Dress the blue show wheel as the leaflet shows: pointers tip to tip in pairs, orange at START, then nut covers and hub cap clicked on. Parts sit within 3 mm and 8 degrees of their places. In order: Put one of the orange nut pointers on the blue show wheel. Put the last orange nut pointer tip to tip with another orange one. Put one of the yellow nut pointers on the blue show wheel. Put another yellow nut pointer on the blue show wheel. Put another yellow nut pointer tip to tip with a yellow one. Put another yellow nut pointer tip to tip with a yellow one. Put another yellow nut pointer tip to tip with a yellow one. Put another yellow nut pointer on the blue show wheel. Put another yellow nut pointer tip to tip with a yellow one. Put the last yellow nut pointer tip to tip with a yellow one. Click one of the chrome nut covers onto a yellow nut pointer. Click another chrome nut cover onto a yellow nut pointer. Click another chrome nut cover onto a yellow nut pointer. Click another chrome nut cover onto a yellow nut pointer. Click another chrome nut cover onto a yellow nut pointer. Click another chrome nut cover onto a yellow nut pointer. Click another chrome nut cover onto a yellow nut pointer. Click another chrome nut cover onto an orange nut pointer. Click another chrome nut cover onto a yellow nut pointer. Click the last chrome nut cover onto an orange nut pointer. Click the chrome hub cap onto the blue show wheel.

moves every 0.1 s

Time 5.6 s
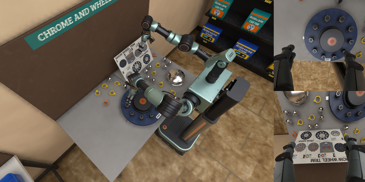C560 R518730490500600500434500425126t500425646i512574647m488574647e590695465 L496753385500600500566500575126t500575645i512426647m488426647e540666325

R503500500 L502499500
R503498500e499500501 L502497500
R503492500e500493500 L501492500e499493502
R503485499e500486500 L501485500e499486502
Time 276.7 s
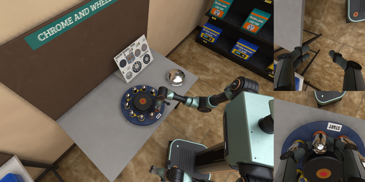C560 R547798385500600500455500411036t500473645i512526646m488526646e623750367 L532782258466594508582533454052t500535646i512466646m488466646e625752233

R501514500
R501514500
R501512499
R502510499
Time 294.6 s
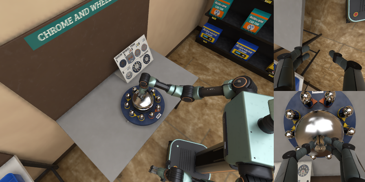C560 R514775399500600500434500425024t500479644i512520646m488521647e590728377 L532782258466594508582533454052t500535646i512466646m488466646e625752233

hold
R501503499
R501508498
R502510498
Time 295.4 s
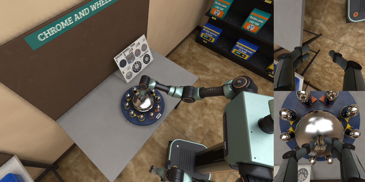C560 R514783399500600500434500425024t500479644i512520646m488521647e590729377 L532782258466594508582533454052t500535646i512466646m488466646e625752233

R501512499
R502506499
hold
R502498500
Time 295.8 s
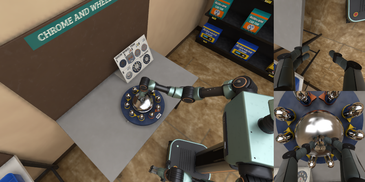C560 R514787399500600500434500425024t500479644i512520646m488521647e591729376 L532782258466594508582533454052t500535646i512466646m488466646e625752233

hold
R501500500
R501509500
R501517500
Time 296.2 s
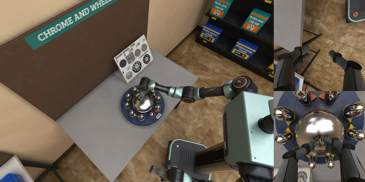C560 R514787399500600500434500425024t500479644i512519645m488521646e591729376 L532782258466594508582533454052t500535646i512466646m488466646e625752233

R502519499
R502517500
R501506500
R501495500
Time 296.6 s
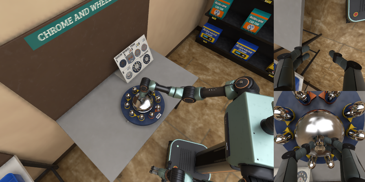C560 R514788399499600501434500425024t500479644i512519645m488520646e590729376 L533782258466594508582534454052t500535646i512466646m488466646e624752233

R501493500
hold
hold
hold
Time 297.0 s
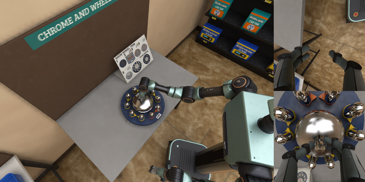C560 R514787399500600500434500425024t500479644i512519645m488521646e591730376 L532782258466594508582533454052t500535646i512466646m488466646e625752233

Rt500518493i500487496m500485495
Rt500506498i500495499m500494499
Rt500499500i500501500m500501500
Rt500498500i500502500m500502500
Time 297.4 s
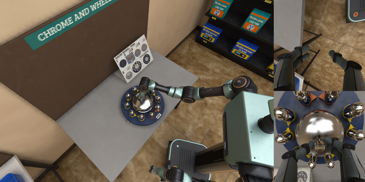C560 R514787399500600500434500425028t500477645i512521646m488522647e591729376 L532782258466594508582533454052t500535646i512466646m488466646e625752233

Rt500497499i500503499m500503499
Rt500497499i500503499m500504499
Rt500489500i500512500m500511500
Rt500490501i500511501m500510500
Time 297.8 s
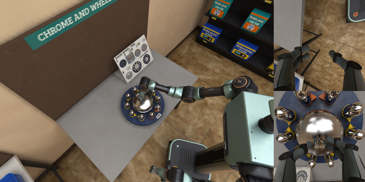C560 R514786399500600500434500425042t500469644i512529646m488529646e591729376 L532782258466594508582533454052t500535646i512466646m488466646e625752233

hold
hold
Rm500502500
Ri500501500
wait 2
R501497500t500495500i500505500m500504500
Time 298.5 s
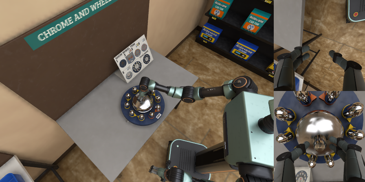C560 R514786399500600500434500425052t500465645i512534646m488534646e591729376 L532782258466594508582533454052t500535646i512466646m488466646e625752233

R501488500t500488500i500511500m500511500
R502477500
R505463501501500502500t500493500i500507500
R510454504501500504500
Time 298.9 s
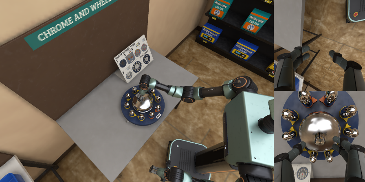C560 R515777399499600501434500425073t500454645i512544647m488544646e591730377 L532782258466594508582533454052t500535646i512466646m488466646e625752233

R522455512501500506500
R534462520501500507500
R543479526501500507500
R547491528501500506500
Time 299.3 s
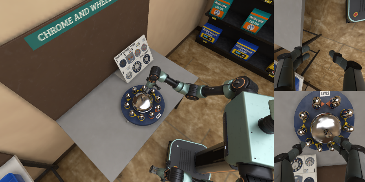C560 R527762407488599503434494425075t500453645i512545647m488545646e604736386 L532782258466594508582533454052t500535646i512466646m488466646e625752233

R544498526501500505500
R536499521501500504500
R527499514501500503500
R517499508500500502500
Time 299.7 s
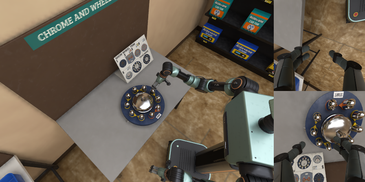C560 R542761416482598505435491424075t500453645i512545647m488545646e624737401 L533782258466594508582533454052t500535646i512466646m488466646e625752233

R509499504
hold
hold
hold
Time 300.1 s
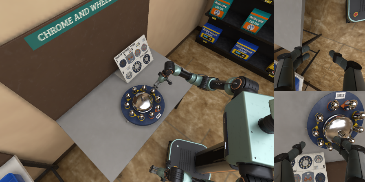C560 R544761417481598504435491424075t500453645i512545647m488545646e627736403 L532782258466594508582533454052t500535646i512466646m488466646e624752233

hold
hold
hold
hold
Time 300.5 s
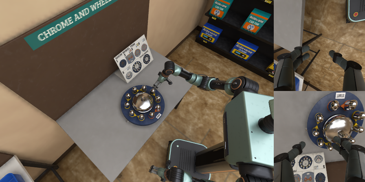C560 R544761417481598504435491425075t500453645i512545647m488545646e627736403 L532782258466594508582533454052t500535646i512466646m488466646e625752233

hold
hold
hold
hold
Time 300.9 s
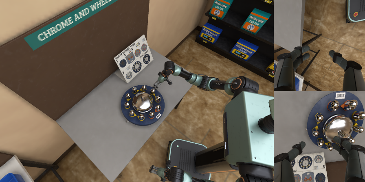C560 R544761417481598504435491425075t500453645i512545647m488545646e627736403 L532782258466594508582533454052t500535646i512466646m488466646e625752233

done
